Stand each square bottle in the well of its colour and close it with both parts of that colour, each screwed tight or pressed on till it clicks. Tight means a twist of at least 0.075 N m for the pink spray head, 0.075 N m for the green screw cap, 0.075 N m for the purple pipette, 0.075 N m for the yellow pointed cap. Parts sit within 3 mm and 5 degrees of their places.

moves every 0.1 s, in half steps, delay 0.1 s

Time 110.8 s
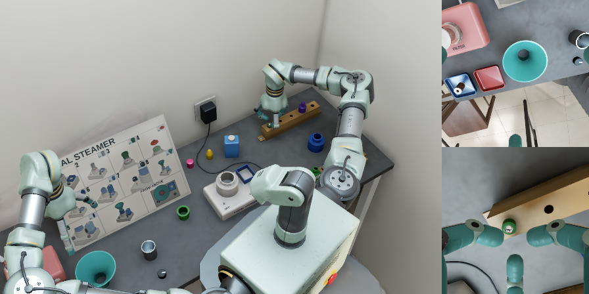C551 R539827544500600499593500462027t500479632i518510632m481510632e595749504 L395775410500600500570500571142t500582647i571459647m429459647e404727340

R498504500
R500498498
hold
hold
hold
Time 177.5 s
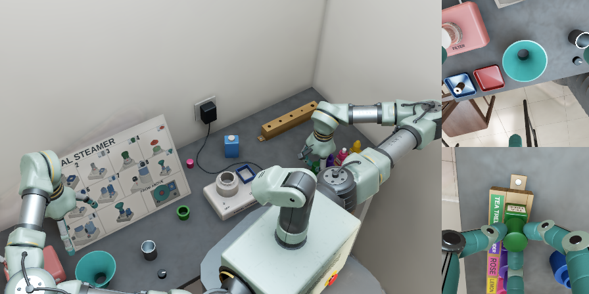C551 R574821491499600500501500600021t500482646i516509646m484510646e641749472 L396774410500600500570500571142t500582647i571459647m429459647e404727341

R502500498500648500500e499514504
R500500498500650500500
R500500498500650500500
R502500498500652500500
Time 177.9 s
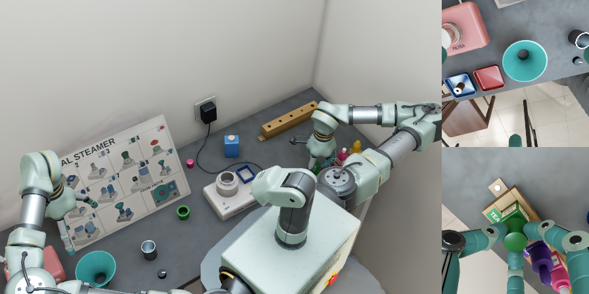C551 R574822491500600500573500568021t500482646i516509646m484510646e641751472 L395775410500600500570500571142t500582647i571459647m429459647e404727341

R502500498500652500500e498514502 Le499500504
R502500498500652500500
R500500498500650500500
R500500498500650500500
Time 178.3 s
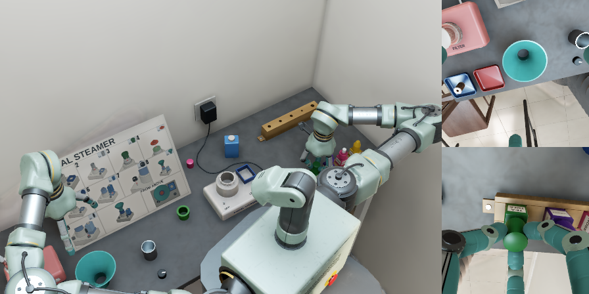C551 R574822491500600500600500492021t500482646i516509646m484510646e641752472 L396774410500600500570500571142t500582647i571459647m429459647e404727341

R500500498500650500500e496512503
R500500498500650500500i488495495m509492496
R500500498500650500500
R500500498500650500500e496514503
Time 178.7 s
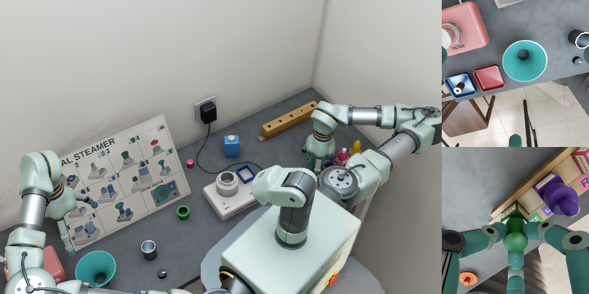C551 R574822491500600500562499422021t500482646i516509647m484510646e641754472 L396774410500600500570500571142t500582647i571459647m429459647e404727341

R500500498502650500500
R500500498502650500500
R502500498500650500500
R502500498500650502500e498516498
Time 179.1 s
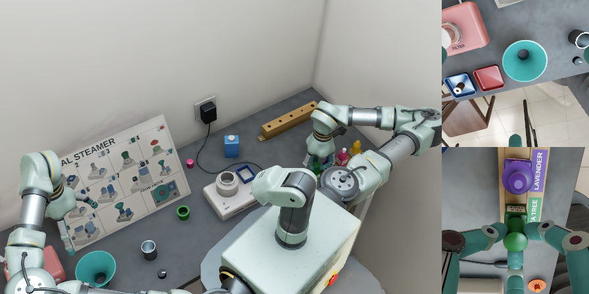C551 R574822491501600500485500401021t500482646i516510647m484509646e641756472 L396774410500600500570500571142t500582647i571459647m429459647e404727341

R500500498500650502500
R500500498500650500500
R500500498500650500500e496514503
R500502498500650500500
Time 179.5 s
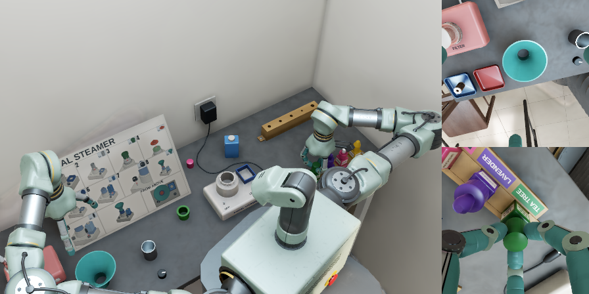C551 R574822491500600499417500444021t500482646i515510647m484509646e641758472 L396774410500600500570500571142t500582647i571459647m429459647e404728341

R500500498500638500500
R500500498500618500500e498518500
R502500498500586500500
R500500498500552500500
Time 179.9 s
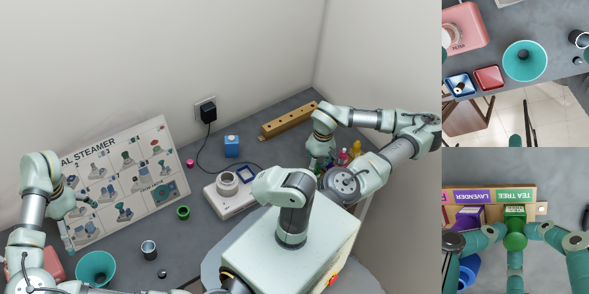C551 R574822491500600499401500514021t500482646i515509646m484509646e641761471 L395774410500600500570500571142t500582647i571459647m429459647e404727341

hold
hold
Ri489494494m510494495
R502500498
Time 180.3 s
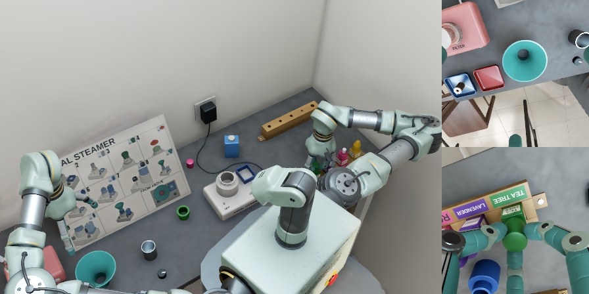C551 R574822491500600499404500530020t500482646i515509646m484509646e641761471 L396774410500600500570500571142t500582647i571459647m429459647e404727341

Rt500506497i492495496m508496496
Rt500502499i497499499m503498499
Rt500499500i500501500m499500500
Rt500498500i502501500m498501500
Rt500497500i503502500m497502500
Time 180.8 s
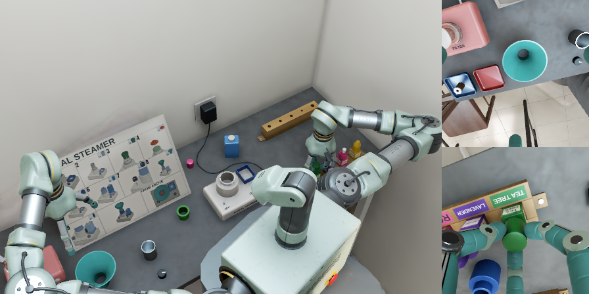C551 R574822491500600499404500530024t500480646i517510646m482510646e641761471 L396774410500600500570500571142t500582647i571459647m429459647e404727341

Rt500497500i503502500m497502500
Ri503502500
Rt500498500i503502500
R500496498502496500500i502501500m499501500
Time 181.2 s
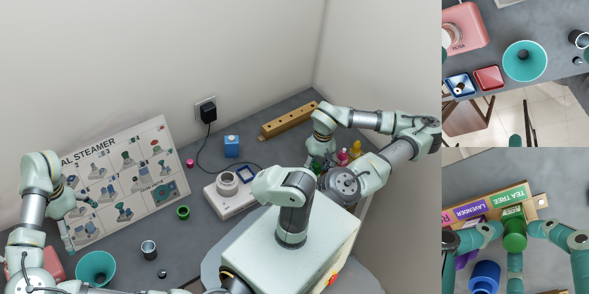C551 R574822491500600499404500529031t500477646i520512646m479511646e642761471 L396774410500600500570500571142t500582647i571459647m429459647e404727341

R500496498502476500500
R500494498500448500500
R500494498500414500500
R502496498500386500500
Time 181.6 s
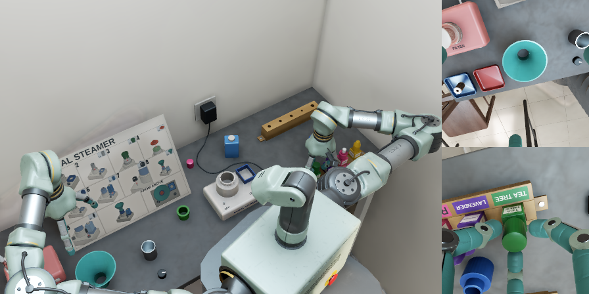C551 R574822491500600499400500508033t500476646i521513646m479512646e641760471 L396774410500600500570500571142t500582647i571459647m429459647e404727341

R502496498500370500500e497484507
R502498498500362500500
R500496498500360500500
R500498498500358500500e495492507
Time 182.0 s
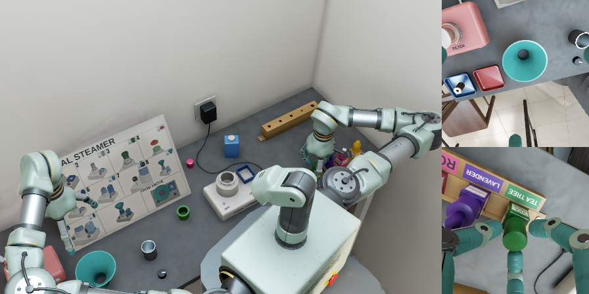C551 R574822491500600499421500439033t500476646i521512646m479512646e641757472 L396774410500600500570500571142t500582647i571459647m429459647e404727341

R500496498500358500500
R502498498500358500500
R502498498500358500500
R502498498500358500500
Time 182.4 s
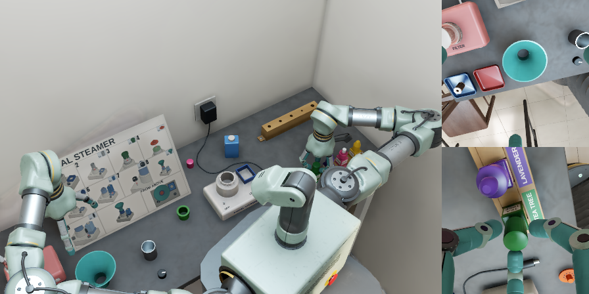C551 R574822491501600499487499401033t500476646i521512646m479512646e641756472 L396774410500600500570500571142t500582647i571459647m429459647e404727341

R500496498502358500500e497490505
R500496498500358500500
R500496498500358500500
R502498498500358500500
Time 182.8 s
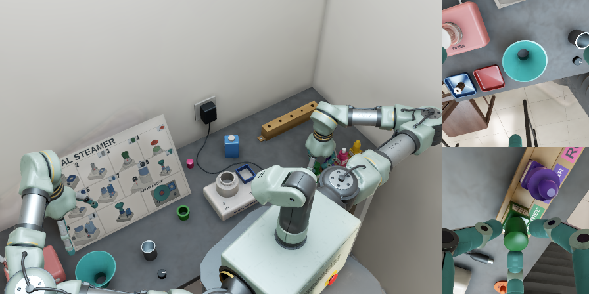C551 R574822491501600500561500421033t500476646i521512646m479512646e641754472 L396774410500600500570500571142t500582647i571459647m429459647e404727341

R502498498500358500500e498492502
R502498498500358500500
R500496498500358500500
R500496498500358500500
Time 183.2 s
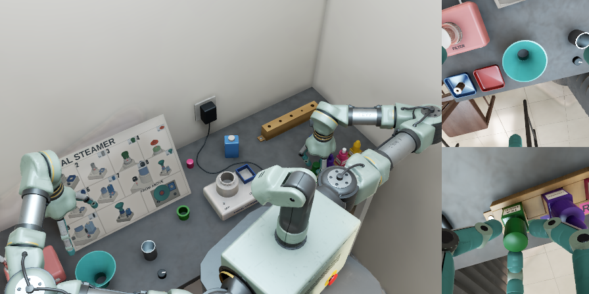C551 R574822491500600500599500487033t500476646i521512646m479512646e641752472 L396774410500600500570500571142t500582647i571459647m429459647e404727341

R500496498500358500500e497492505
R500498498500358500500
R502498498500358500500
R502498498500362500500
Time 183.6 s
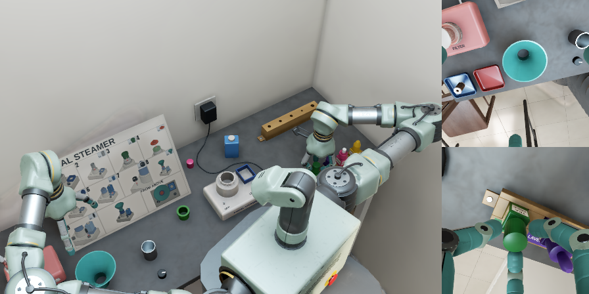C551 R574822491500600500580500561033t500476646i521512646m479512646e641750473 L396774410500600500570500572142t500582647i571459647m429459647e404728341

R502498498500378500500e499496504
R500498498500402500500t500504500i497498500m503498500
R500496498500436500500i496497500m504498500
Rt500504500
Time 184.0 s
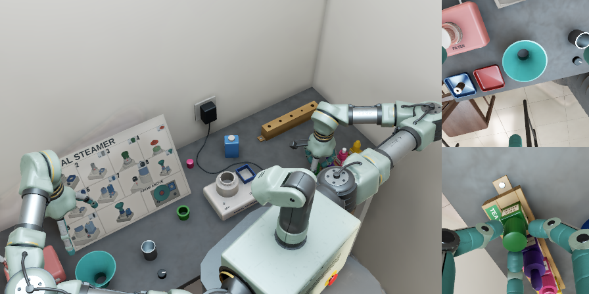C551 R574822491500600500532500595028t500479646i519511647m481511646e641750472 L396774410500600500570500571142t500582647i571459647m429459647e404727341

Rt500504500i496497500m504498500
Rt500504500i496498500m504498500
Rt500499500i498499500m499500500
Rt500503499i496498498m504498498
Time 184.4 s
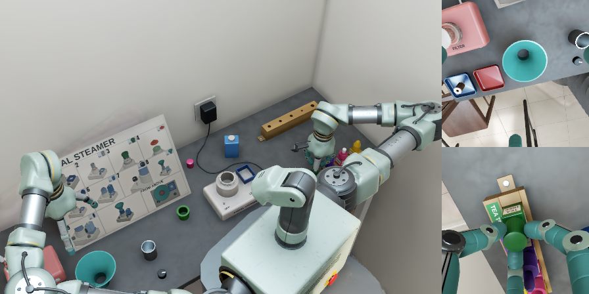C551 R574822491500600500527500596023t500480647i517509647m482510647e641749473 L396774410500600500570500571142t500582647i571459647m429459647e404727341

Rt500507497i492495496m509495496
R502498498500504500500t500509496i489494494m512493494
R502498498500524500500
R502498498500550500500
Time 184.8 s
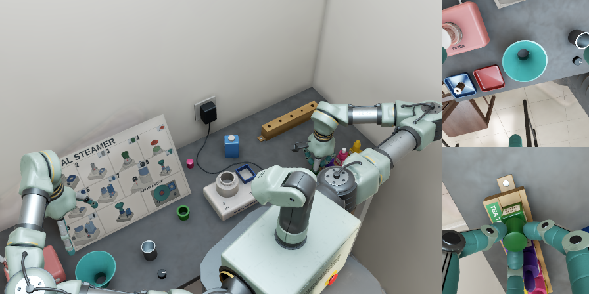C551 R574822491500600500530500596021t500482646i516509646m484509646e641749473 L396774410500600500570500571142t500582647i571459647m429459647e404727341

R500498498502586500500m510494495
R500498498502614500500
R499498496502632502500e500512502
R500498498500638502500
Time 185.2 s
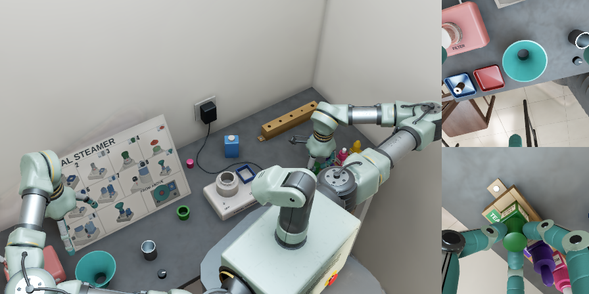C551 R574822491500600500568500573021t500482646i516508646m484510646e641750473 L396774410500600500570500571142t500582647i571459647m429459647e404727341

R502498498500640502500
R502498498500642500500
R502498498500642500500e497514505 Le499500504
R499498496500642500500
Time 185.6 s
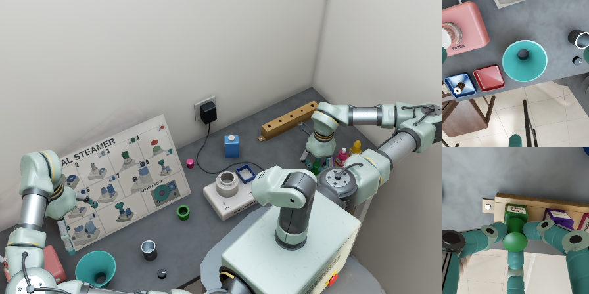C551 R574822491500600500600500495021t500482646i516508646m484510646e641752472 L396774410500600500570500572142t500582647i571459647m429459647e404728341

R500498498500642500500
R500498498500642500500
R500498498500642500500m509492495e496512503
R499498496500642500500
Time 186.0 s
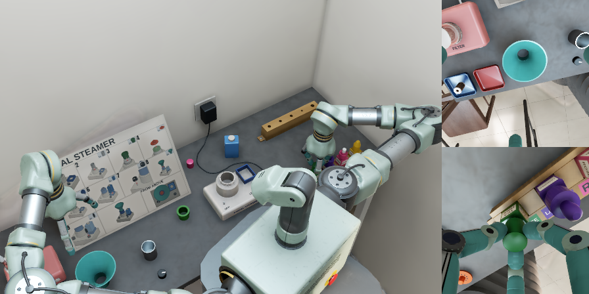C551 R574822491501600500568499426021t500482646i516508646m484510646e641753472 L396774410500600500570500571142t500582647i571459647m429459647e404728341

R500498498500642500500
R500498498500642500500
R500498498502642500500e496514503
R500498498502642500500
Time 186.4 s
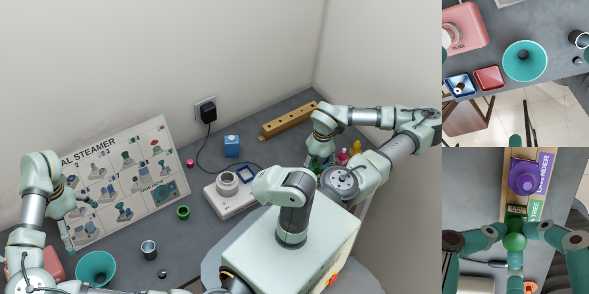C551 R574822491501600499496499400021t500482646i516508646m484509646e641755472 L396774410500600500570500571142t500582647i571459647m429459647e404728341

R502498498500642500500
R502498498500642500500
R502498498500642502500e500512498
R500498498500642500500
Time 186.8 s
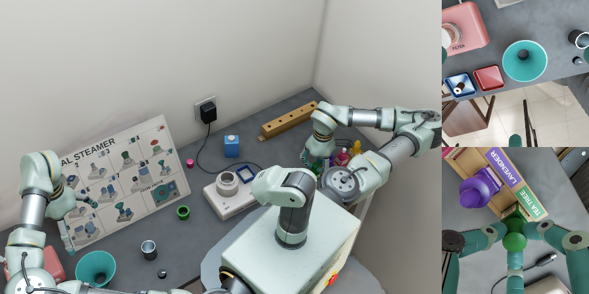C551 R574822491500600499427500432021t500482646i516508646m484509646e641757472 L396774410500600500570500572142t500582647i571459647m429459647e404728341

R499498496500642500500e498520500
R500498498500638500500i489497495m508492495
R500498498500622500500
R502498498500600500500
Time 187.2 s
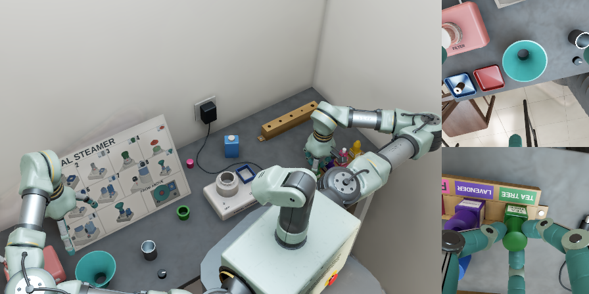C551 R574823491500600499400500501020t500481646i517506646m486511645e641760471 L396774410500600500570500571142t500582647i571459647m429459647e404728341

R501498496500564500500i487501495m505490496
Rt500509496m504487496
Ri487505496m504485495
R500496500500504500500
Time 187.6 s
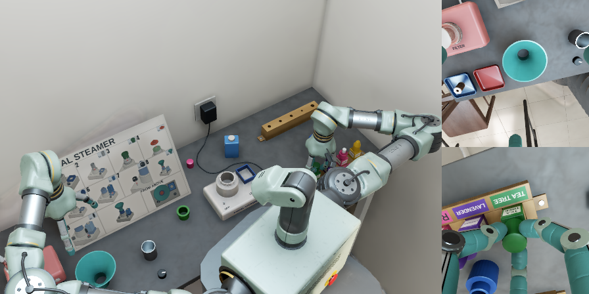C551 R574823491500600499404500528020t500482646i516504645m486513646e642760471 L395774410500600500570500571142t500582647i571459647m429459647e404728341

Ri488506497
hold
Rt500504498i495501498m503494498
R500498498t500501500i500499500m500500501
Rt500499500i501501500m498501500
Rt500497500i502502500m497501500
Rt500496500i502503500m496501500
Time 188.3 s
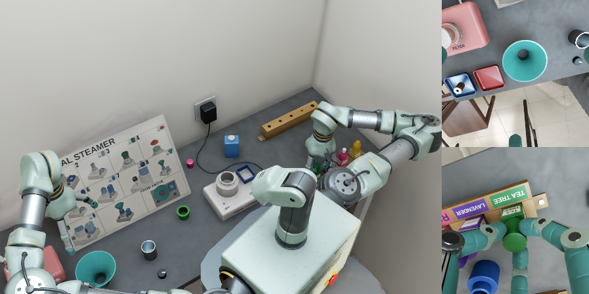C551 R574823491500600499404500529023t500480646i518503646m486515646e641760471 L396774410500600500570500571142t500582647i571459647m429459647e404728341

Rt500496500i503503500m496501500
Rt500498500i502502500m498501500
Rt500499500i502503500m498499500
R502496498t500499500i501505501m497498500
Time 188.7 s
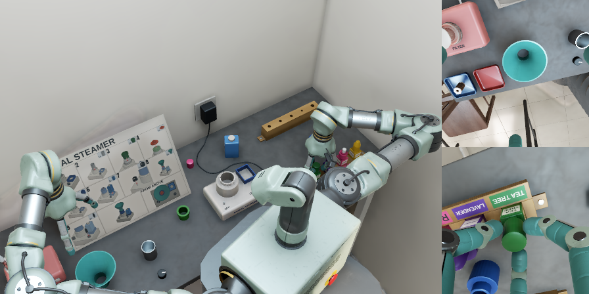C551 R574823491500600499404500529030t500476646i521506645m482516646e641760471 L396774410500600500570500571142t500582647i571459647m429459647e404728341

Ri501505501
Rt500499500m497498501
hold
Ri500501500
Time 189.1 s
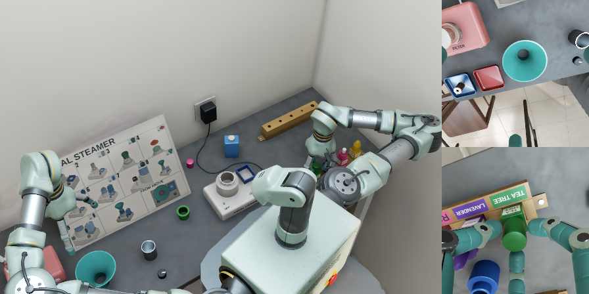C551 R574822491500600499404500529034t500475646i522511646m479513646e641760471 L396774410500600500570500571142t500582647i571459647m429459647e404728341

Ri500501500
R500494498t500499500i501501500
R500476498502500502500
R494456499
R470438503502496502500
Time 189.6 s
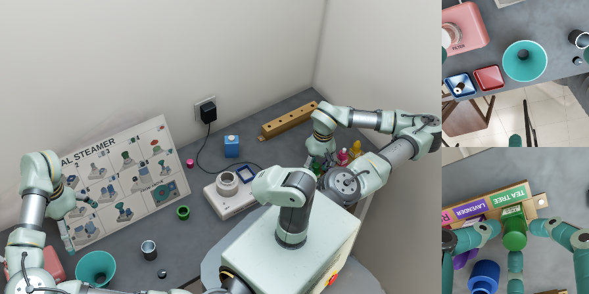C551 R574822491500600499404500529035t500474646i522512646m478513647e641760471 L396774410500600500570500571142t500582647i571459647m429459647e404728341

R440434507502490500500
R401440514502480500500
R372452520500472500500
R352464523500466500500
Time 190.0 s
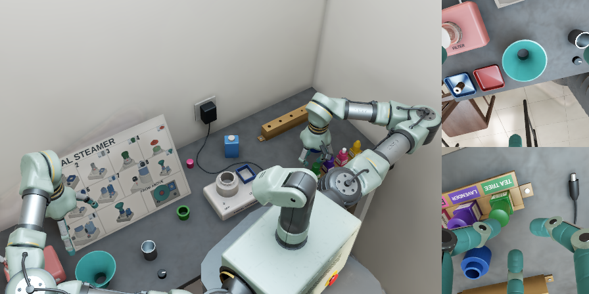C551 R564812493500600501403499523036t500474646i523513646m478513647e631754483 L396774410500600500570500572142t500582647i571459647m429459647e404728341

R344474523500464500500e347428609
R342484523500462500500e339432594
R342490523500462502500e334440577
R342494523500462502500
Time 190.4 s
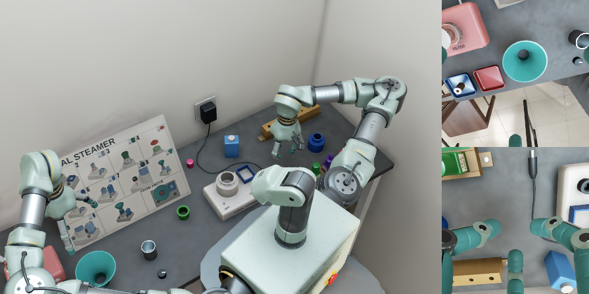C551 R539808497500600500400500503036t500474646i523513646m478513647e606743500 L395775410500600500570500571142t500582647i571459647m429459647e404728341

R342500523500462502500
R342504523500462502500
R342510525500462502500
R344514525502462502500
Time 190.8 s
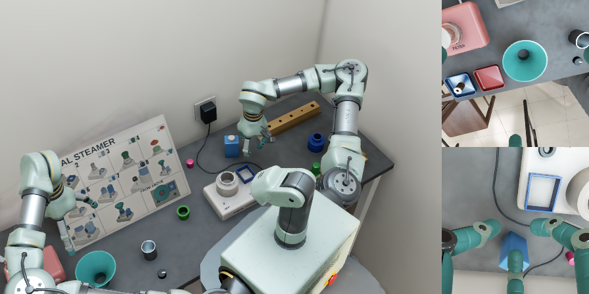C551 R514808501500600500402500482036t500474646i523513646m478513647e580738506 L395774410500600500570500571142t500582647i571459647m429459647e404728341

R344518525502462502500
R346524524502462502500
R350532524500462502500
R360544522500466502500
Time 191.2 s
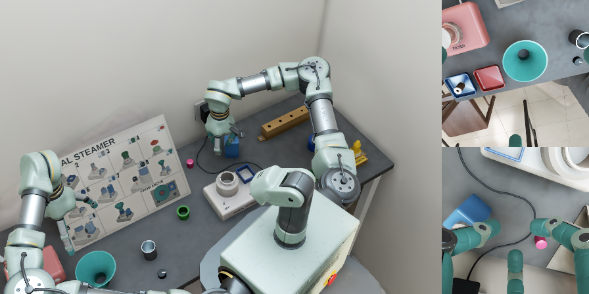C551 R488812505500600500408500461036t500474646i523513646m478513647e555739506 L395775410500600500570500571142t500582647i571459647m429459647e404728341

R376556520500472502500
R409570514502482502500
R445580509502490502500
R476582504
